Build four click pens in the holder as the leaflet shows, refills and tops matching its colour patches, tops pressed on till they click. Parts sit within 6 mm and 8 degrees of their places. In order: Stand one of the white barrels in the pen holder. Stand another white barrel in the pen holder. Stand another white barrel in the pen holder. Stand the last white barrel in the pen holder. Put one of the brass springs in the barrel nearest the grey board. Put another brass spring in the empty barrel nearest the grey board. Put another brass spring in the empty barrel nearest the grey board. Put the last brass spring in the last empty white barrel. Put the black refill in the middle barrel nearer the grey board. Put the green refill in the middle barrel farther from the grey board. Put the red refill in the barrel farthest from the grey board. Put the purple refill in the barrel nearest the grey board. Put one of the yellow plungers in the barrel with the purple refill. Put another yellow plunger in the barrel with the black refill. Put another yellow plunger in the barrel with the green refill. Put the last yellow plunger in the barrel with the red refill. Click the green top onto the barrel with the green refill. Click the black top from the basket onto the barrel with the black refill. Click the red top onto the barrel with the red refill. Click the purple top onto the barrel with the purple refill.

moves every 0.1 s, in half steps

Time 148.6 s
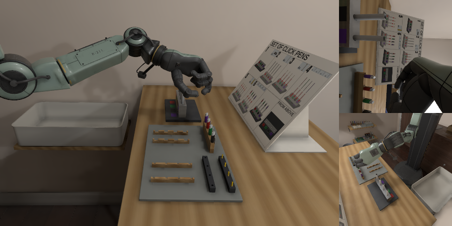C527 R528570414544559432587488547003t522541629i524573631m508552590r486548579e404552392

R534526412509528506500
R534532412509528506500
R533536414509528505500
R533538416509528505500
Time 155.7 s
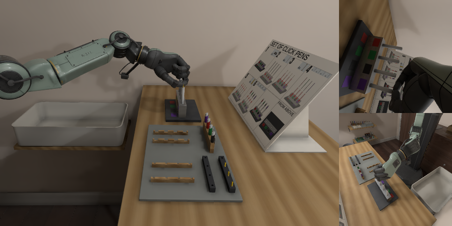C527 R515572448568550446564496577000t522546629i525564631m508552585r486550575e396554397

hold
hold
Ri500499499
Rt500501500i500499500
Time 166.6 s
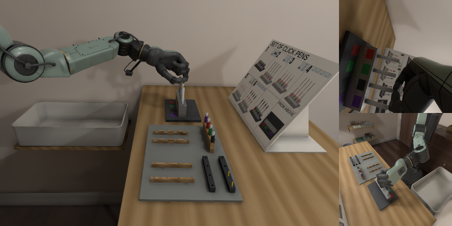C527 R515572458562547437573494568000t522545629i525565631m508552584r486549575e400546409

Rt500495500i499505500
Rt500494500i499508500m500500503r500499502
Rt500497500m500500504r500499504
hold
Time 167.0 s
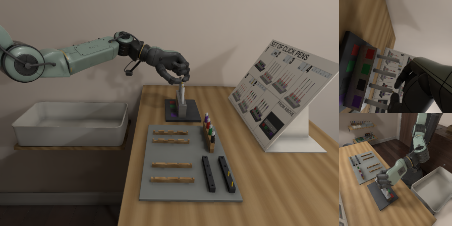C527 R515572458562547437573494568003t522540629i525572631m508552588r486548578e400546409

Rm500500502r500500503
hold
R502488494
R504466485i499499500m500500501
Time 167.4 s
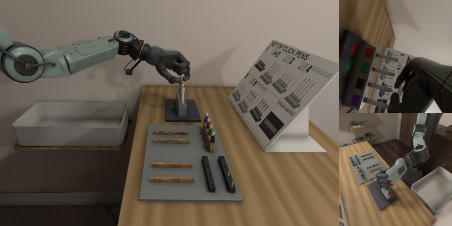C527 R515571457562547437573494568003t522540629i524573631m508552589r486548580e400546409

R511456459503498503500
R520466425507498506500
R527484400507496506500
R531500392507496506500
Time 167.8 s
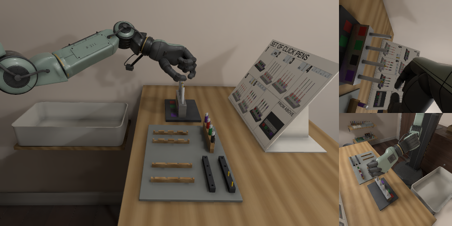C527 R519565440562552441572494570003t522540629i524572631m508552590r486548580e399551399

R530512396507496506500
R529520398505498505500
R529522398505498503500
R529524398507496504500
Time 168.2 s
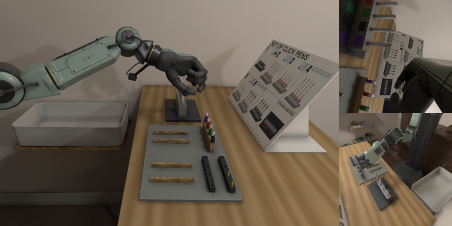C527 R526569418561557445570494571003t522540629i524572631m508552590r486548580e399556387

R527526398507496506500
R527526398507496506500
R529526398507496506500
R529526398507498506500
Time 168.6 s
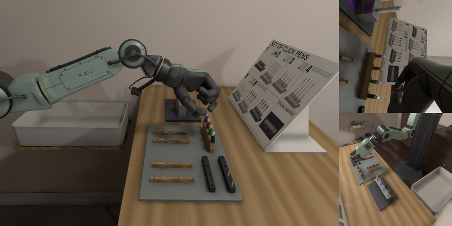C527 R532575395560563450568493573003t522540629i524572631m508552590r486548580e399558376

R529526400507498506500
R529526400507496506500
R527528400507496506500
R526528403505496505500
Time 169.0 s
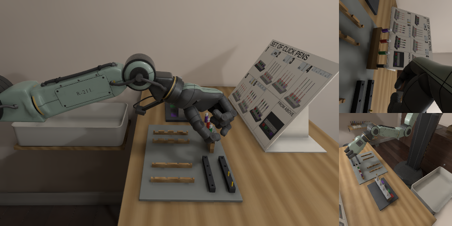C527 R538582374558568455566492574003t522540629i524572631m508552590r486548580e402557368

R524528419505498503500
R517530443503498503500
R509526467501498502500
R504512486
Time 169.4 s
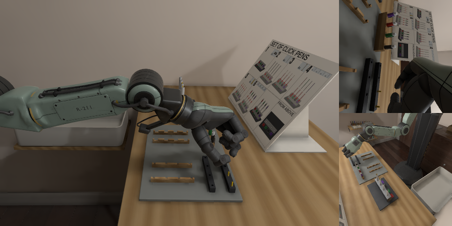C527 R541588363557570458565492575003t522540629i524572631m508552590r486548580e405556362

hold
hold
R500516500
R500532500
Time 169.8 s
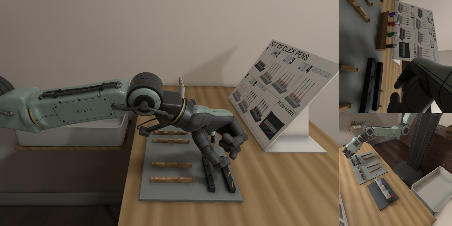C527 R541590362557570458565492575003t522540629i524572631m508552590r486548580e405556362

R500536500
R500530500
R500526500502502501500
R500520500
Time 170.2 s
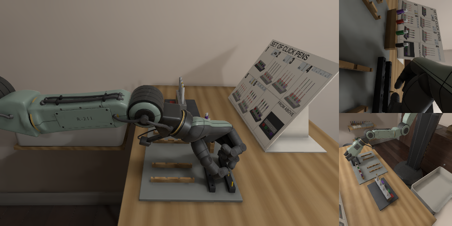C527 R541597362557571458566492575003t522540629i524572631m508552590r486548580e405556362

R500512500500500500500
hold
hold
Rt500502500i500498500
Rt500505500i501494500
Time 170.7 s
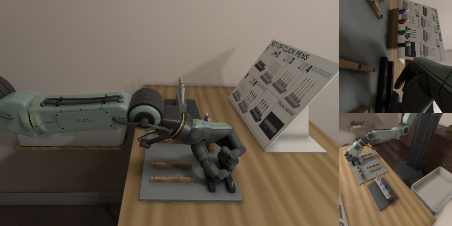C527 R541598362557571458566492575002t522541629i524572631m508552590r486548580e405556362

hold
Rt500504500i501494500
Rt500504500i500495500
hold
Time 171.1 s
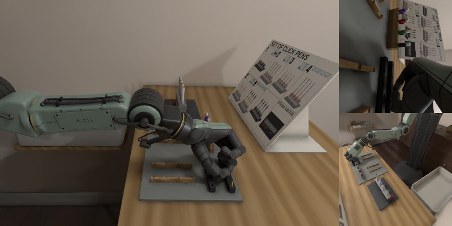C527 R541598362557571458566492575000t522547629i525564632m508552590r486548580e405556362

Rt500504499i500498499
Rt501501498i501497498m500500499r500500499
Rm500500497r500500497
R500492500m500500496
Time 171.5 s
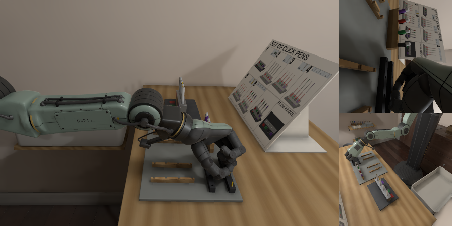C527 R541598362557571458566492575000t523546629i525563631m508552588r486548578e405556362

R500480500r500500497
R500470500t500502499i500498499m500500497r500501497
R500464500
R500460500
